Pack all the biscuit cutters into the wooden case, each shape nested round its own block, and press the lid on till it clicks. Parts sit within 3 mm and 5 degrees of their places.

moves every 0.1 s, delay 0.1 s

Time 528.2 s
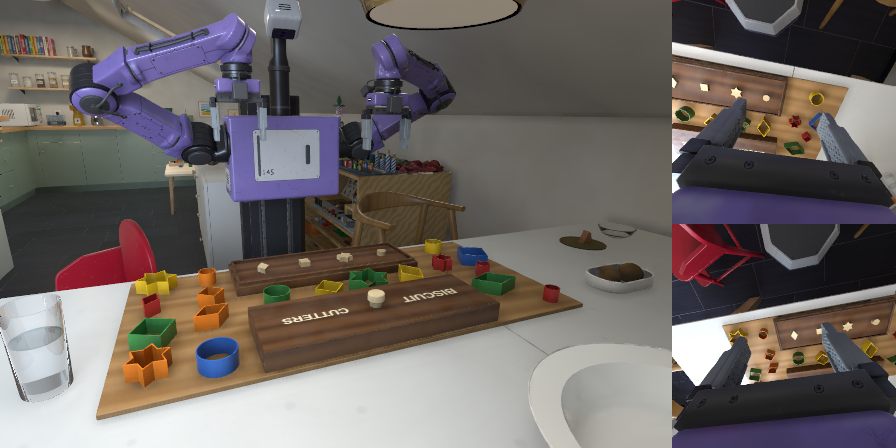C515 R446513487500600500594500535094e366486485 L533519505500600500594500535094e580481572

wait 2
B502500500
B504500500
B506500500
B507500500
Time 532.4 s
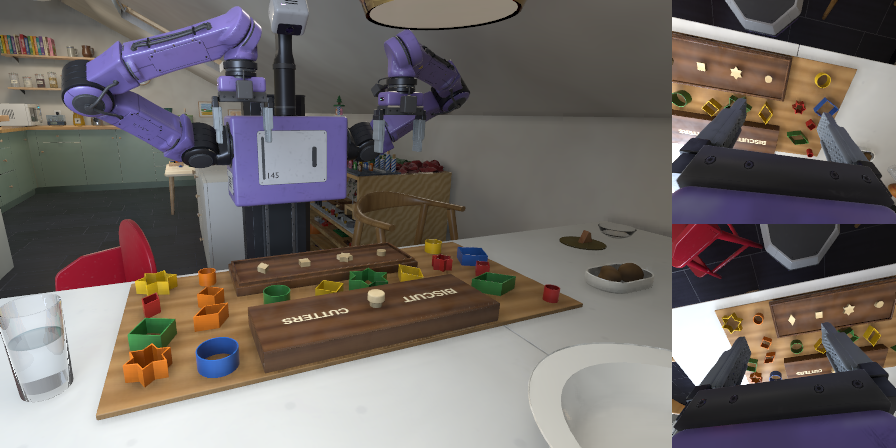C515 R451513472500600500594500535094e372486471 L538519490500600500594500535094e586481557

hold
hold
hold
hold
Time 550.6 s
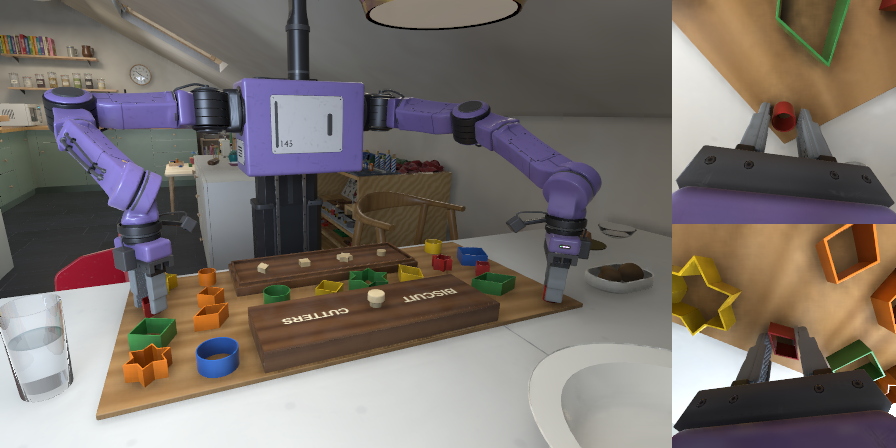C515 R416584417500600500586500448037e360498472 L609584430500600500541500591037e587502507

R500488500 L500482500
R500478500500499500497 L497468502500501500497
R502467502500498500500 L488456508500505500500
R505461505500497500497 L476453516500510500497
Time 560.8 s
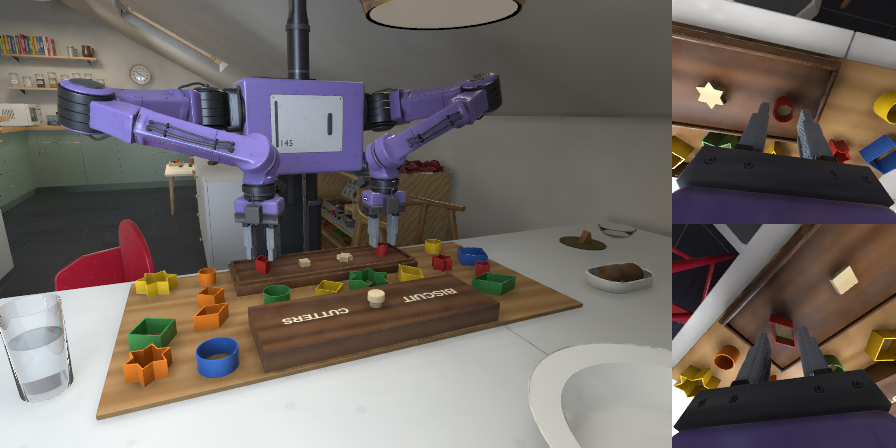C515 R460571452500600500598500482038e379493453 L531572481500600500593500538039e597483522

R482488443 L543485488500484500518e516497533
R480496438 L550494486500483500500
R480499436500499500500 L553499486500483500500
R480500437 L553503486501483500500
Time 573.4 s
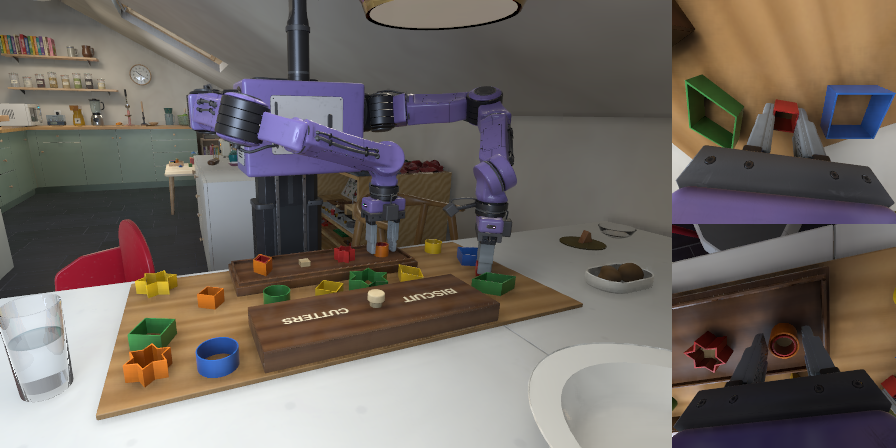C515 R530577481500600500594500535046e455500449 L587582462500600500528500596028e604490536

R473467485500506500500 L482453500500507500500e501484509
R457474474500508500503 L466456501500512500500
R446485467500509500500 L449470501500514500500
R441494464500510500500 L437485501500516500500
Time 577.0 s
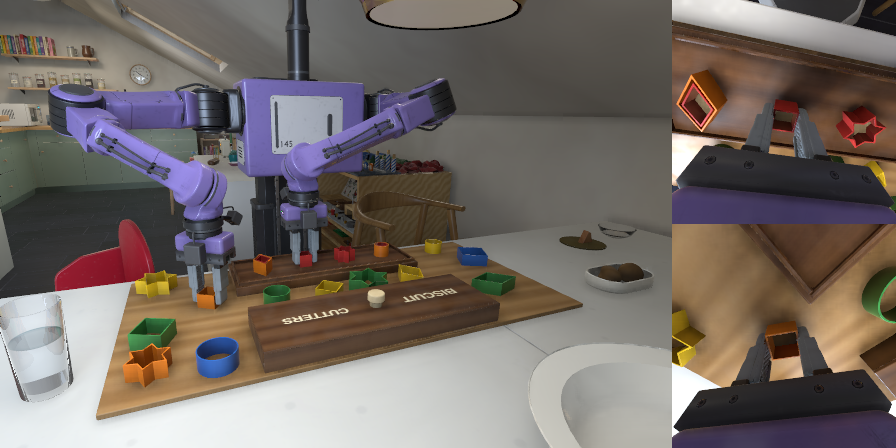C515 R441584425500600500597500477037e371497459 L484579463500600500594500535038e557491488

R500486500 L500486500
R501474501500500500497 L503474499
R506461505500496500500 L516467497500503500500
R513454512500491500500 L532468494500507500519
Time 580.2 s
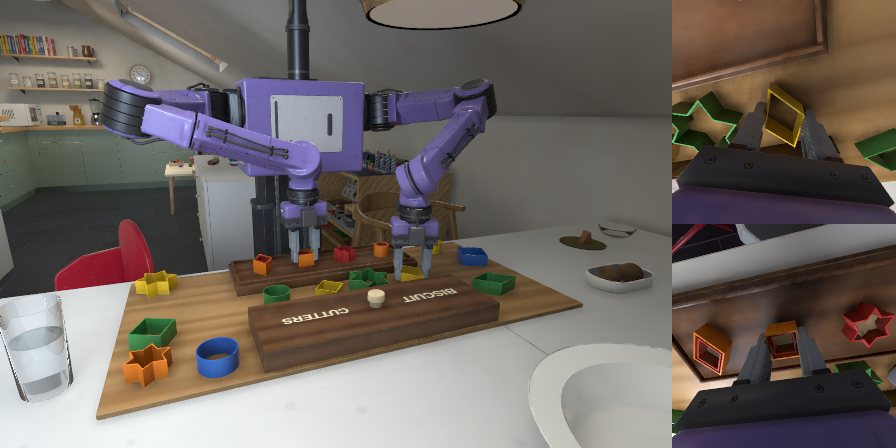C515 R484578463500600500594500534036e407497441 L542584451500600500600500495044e589490509

R500497500 L500497500500500500497
R500484500500501500500 L500487500
R498471497500503500500 L499476500
R490466483500508500500 L495463501
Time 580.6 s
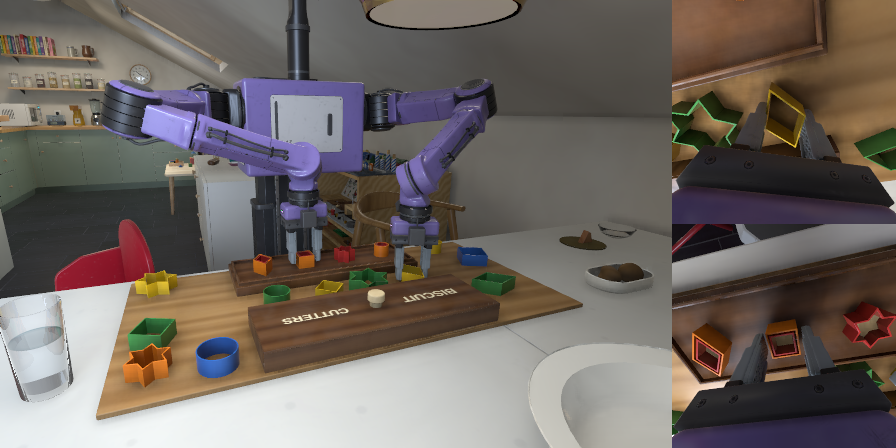C515 R484577463500600500594500534047e407496441 L542583451500600500600500495043e589489509

R481470467500514500520 L487456501500501500500
R472480452500518500500 L473461501500502500500
R467490444500519500500 L458472502
R465497440500519501500e465502514 L448485503501502500500
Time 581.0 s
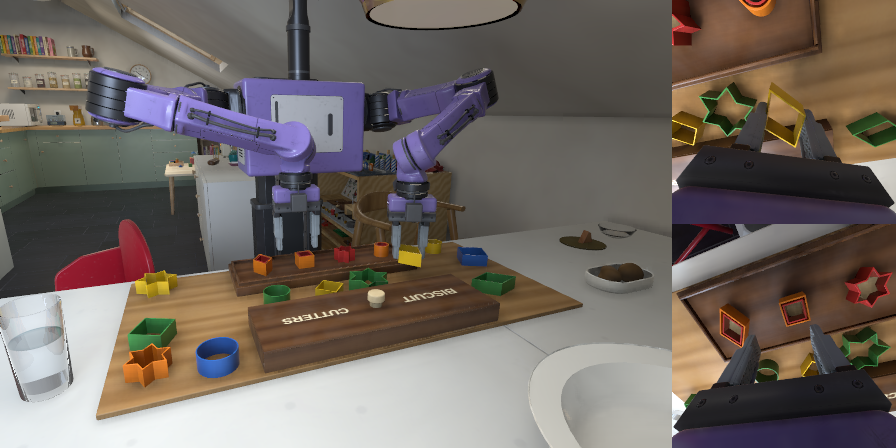C515 R478567452500600500598500519067e395490445 L537568451500600499600500494043e587481509

R465500439500519501500 L443493504501503500500
R465500439500519501500 L442498504
R465500439500520500500 L442500504500503500500
R465500439499520500500 L441500504
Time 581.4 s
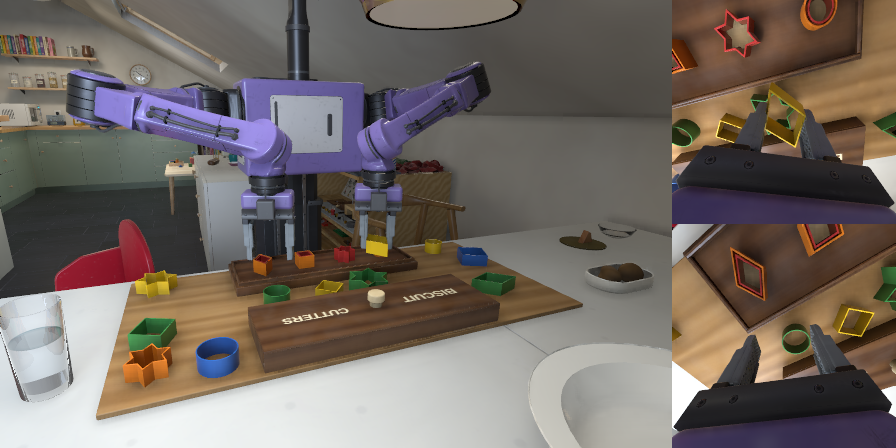C515 R466566431500600500600500496067e386491449 L518566452500600500600500491043e577480500

R465500439499520500500 L441500504500502500500
R465500439499519500500 L441500504500502501500
R465499439500519500500 L442500504500503501500
R466499439500519500500 L442499504
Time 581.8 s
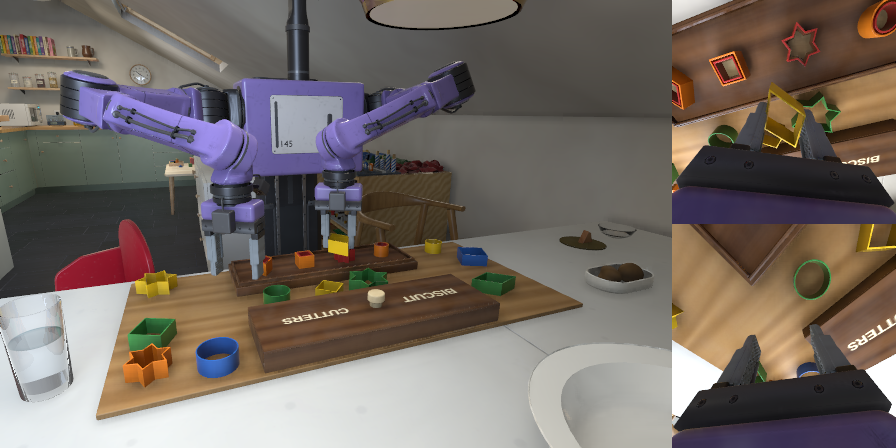C515 R454566410500600500596500473067e384491450 L498566453500600501599500489043e564482492

R466500439499519501500 L442499504499503500500
R466501439499519501500 L441500504
R466502441499519501500 L442501504500503500500
R469510446499519500500 L447502504500502501500
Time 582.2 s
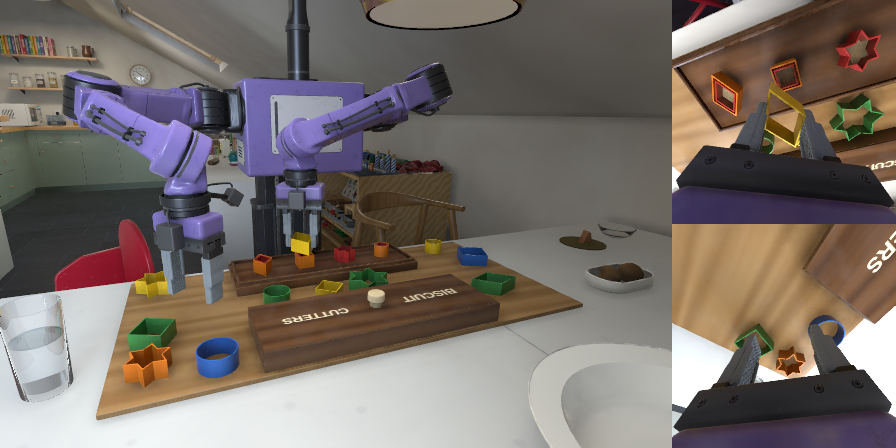C515 R443566389500600501588500452067e388492448 L478566454501600500599499486043e547484487

R474518453499519500500 L455504503500503501500
R483526468499519500500 L467508503
R492527482499519500500 L479512502499502501500
R498520493499513501500 L490510501
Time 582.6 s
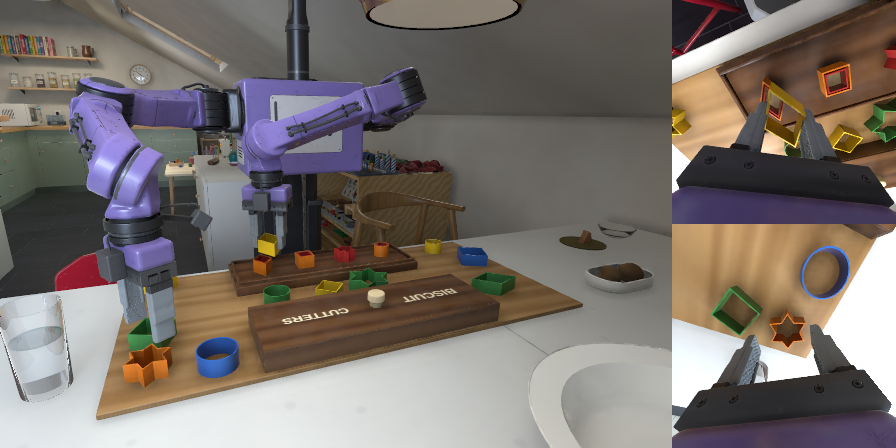C515 R434572374500600501575500433067e395497445 L463568455500600501599500483043e536487486

hold
L499501500500501500500
L500500500
R500500501500500500500
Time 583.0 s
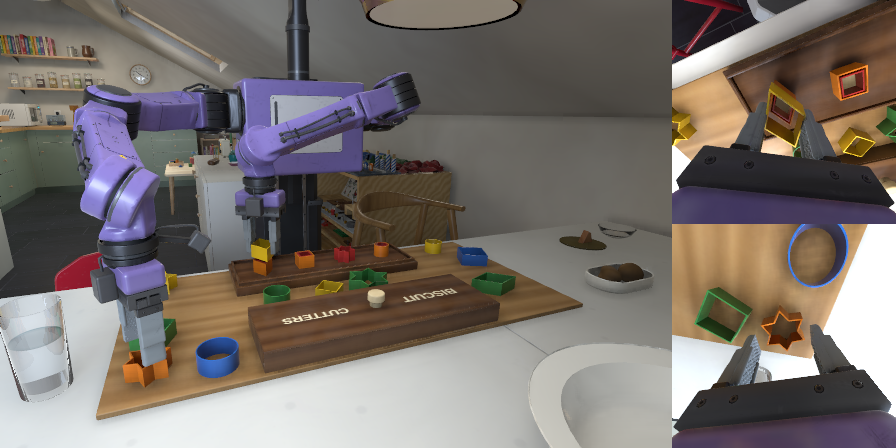C515 R434576373500600500569500427067e396498444 L461570455500600500598500482043e535488485

hold
hold
R501508501 L500503501
R501516501500501500497 L499508502
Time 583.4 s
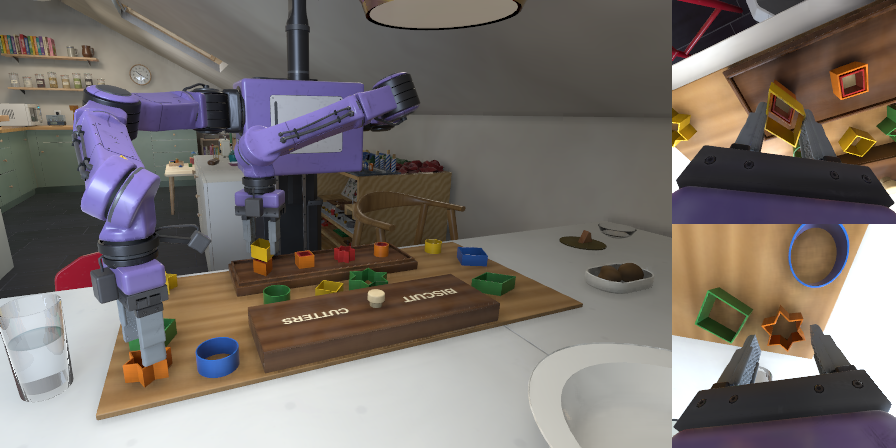C515 R434576373500600500568500427067e396498444 L461570455500600500598500481043e535488485

R501521501 L499514501
R500518500500501500497 L499519500
R500512500500500500497 L500520500
R500507500500500500497 L500519501
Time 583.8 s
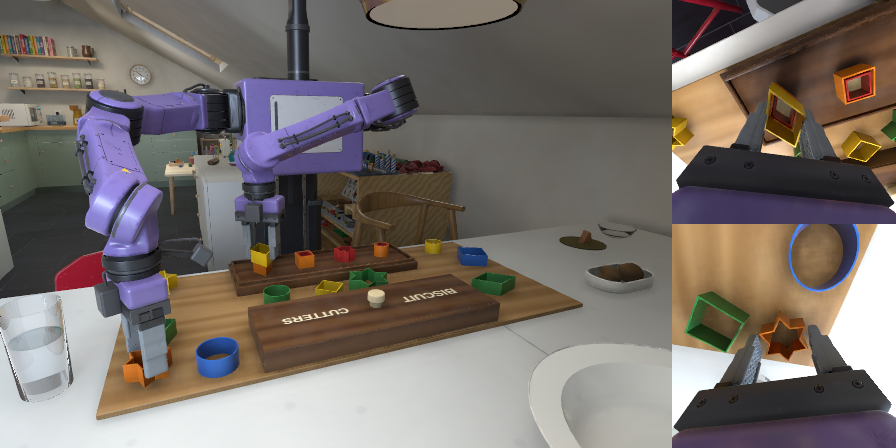C515 R434583373500600500568500426061e398501444 L461575455500600500598500481043e534491485

R501503500500500500497 L500512500
R500501500500500500497 L500507501500500500510
R500499500500500500497 L500502500
R500496500500500500497 L500497500
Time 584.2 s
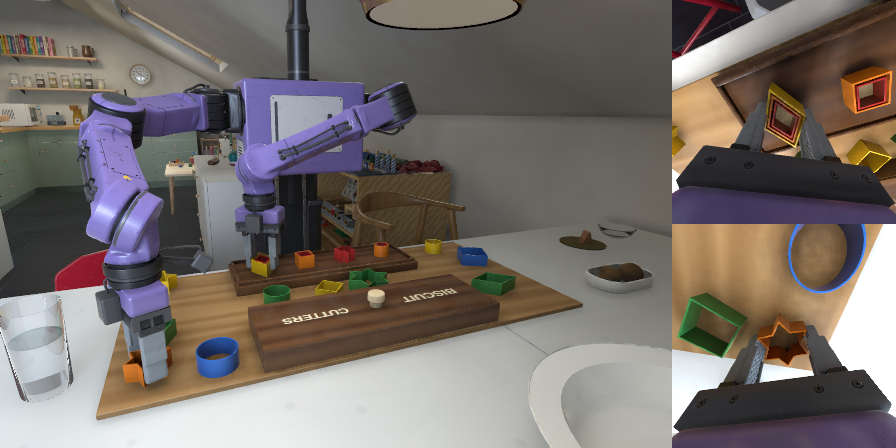C515 R434584373500600500568500426055e398502444 L461579455500600500598500481054e533493485

R500484500e494496503 L501485500
R501471502500499500497 L504472500500498500500
R507458509500494500500 L519466498500493500500
R514453519500489500500 L537468496500487500511
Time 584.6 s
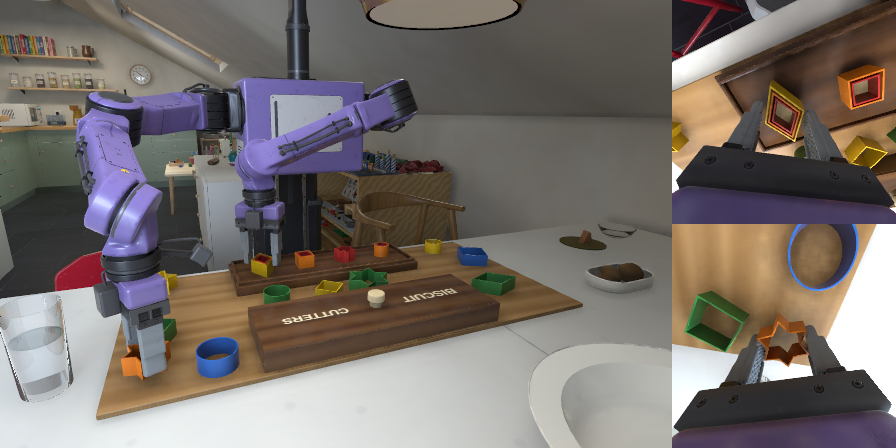C515 R435578373500600500568500427054e395499445 L462573455500600500598500483053e536489485

R525462533500485500500 L554479494500483500500
R533476544500484500500 L564489493500482500500
R539490551500483500500 L568496492500481500500
R540497554501483500500 L568499492500481500500
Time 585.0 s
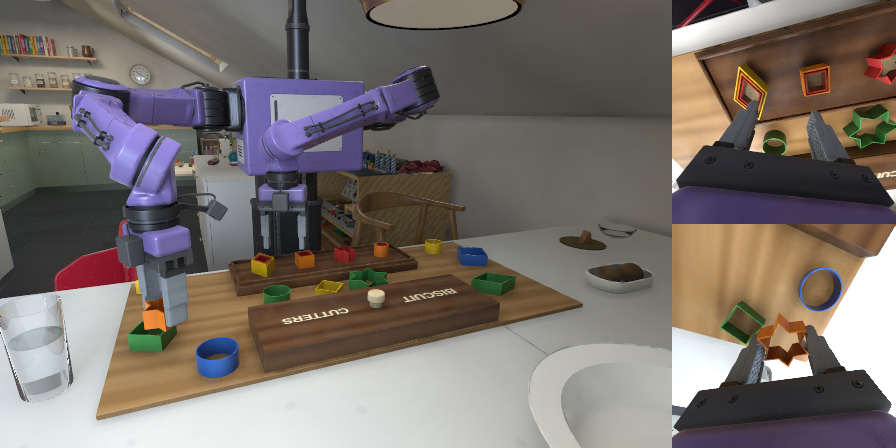C515 R443566384500600499580500439054e389493447 L479566453500600500600500501064e554484488

R541500556501483500500 L569501492501481500500
R541500556501484500500 L569501492501481500500
R542500557501484500500 L569500492500481499500
R542500556501483500500 L569500492500481499500e543500526
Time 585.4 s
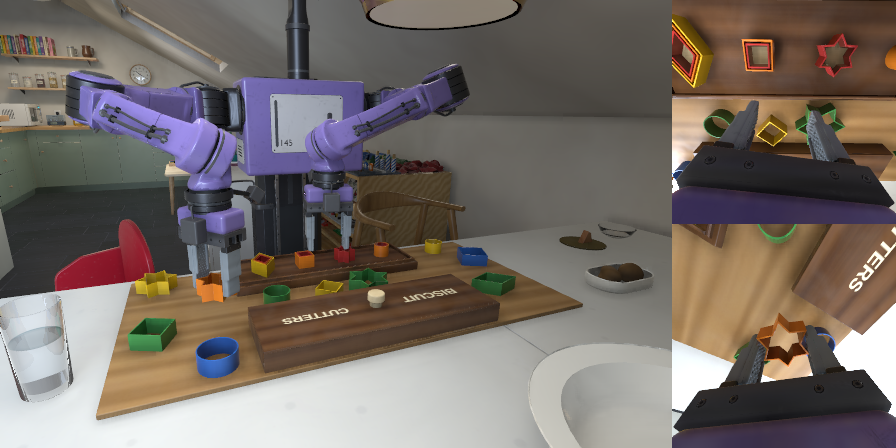C515 R456566403500600499590500456054e388491448 L503566451499600500597501524064e571482496

R542500556501483500500 L569500492500481499500
R541501555501483500500 L569500492501481500500
R542500555501484499500 L569500492500481500500
R541501555500483499500 L568500492500481500500
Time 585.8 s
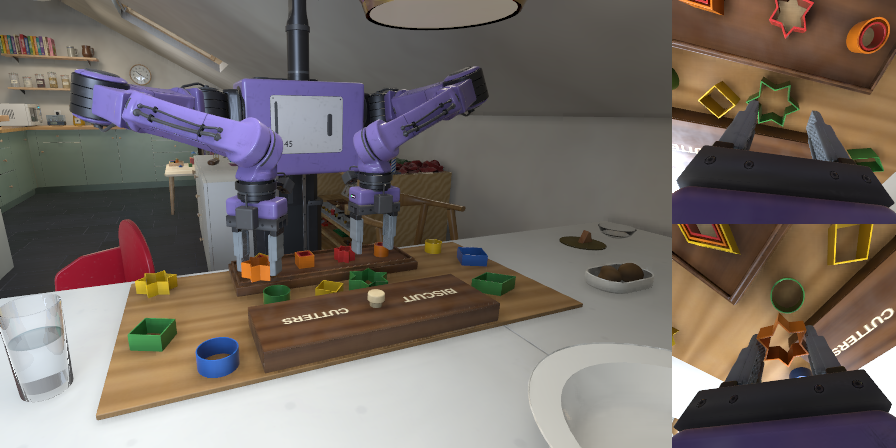C515 R468566420499600500596500472054e392491446 L523566448500600500591500542064e581483503

R541500556500483499500e528501490 L568500493500481499500
R541500556500483500500e535503489 L568500492500481499500
R541500555501484500500 L569500492500481499500
R541500555501484500500 L569500492500481500500
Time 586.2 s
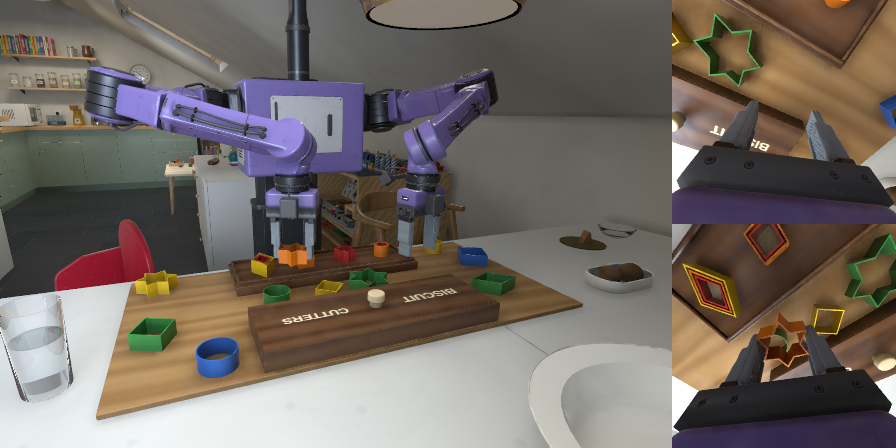C515 R484566441500600499600500494054e404491442 L550566446500600500577500564064e592483514

R541500555501484500500 L569501492500481500500
R541500554500483500500 L567503493500481500500
R539501551500483499500 L561510493500481499500
R535503546500483499500 L552519494500481499500
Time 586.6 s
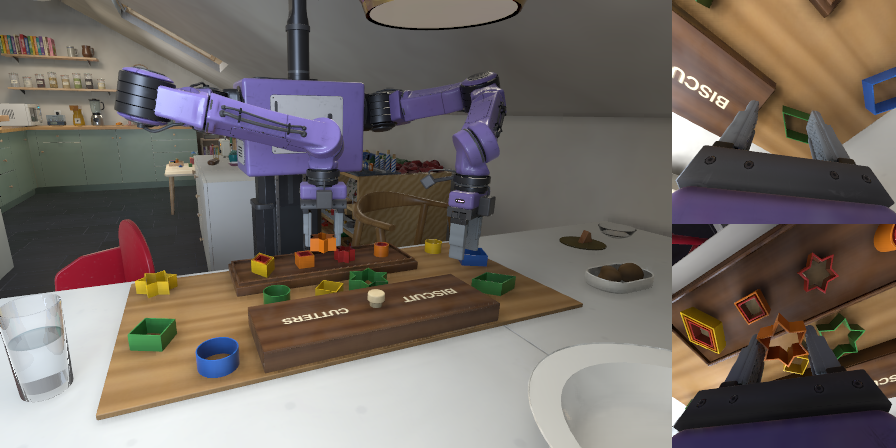C515 R498566460499600500599501514054e421491440 L573567443499600500561501580064e596485520

R526509535501484499500 L535525496500481499500
R517513524501485500500 L519526497500482499500
R509511513501489500500 L507519499500487500500
hold
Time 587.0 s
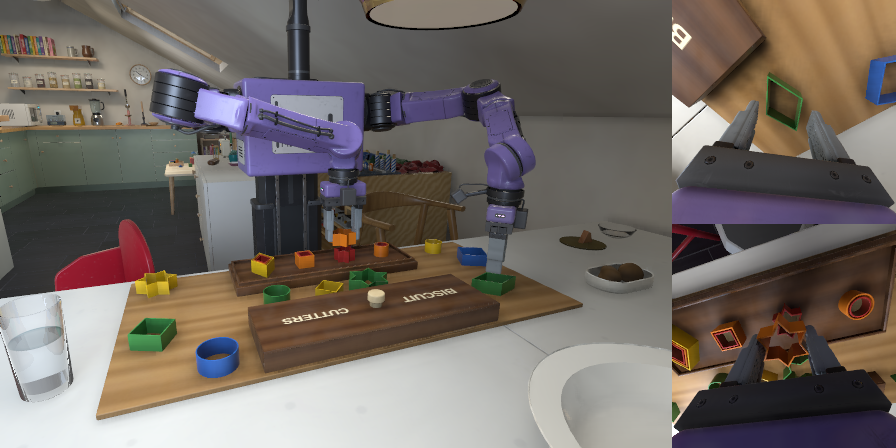C515 R506569472499600500595501532054e432492441 L585575442500600500542500591064e597490519

R501502501
hold
hold
hold
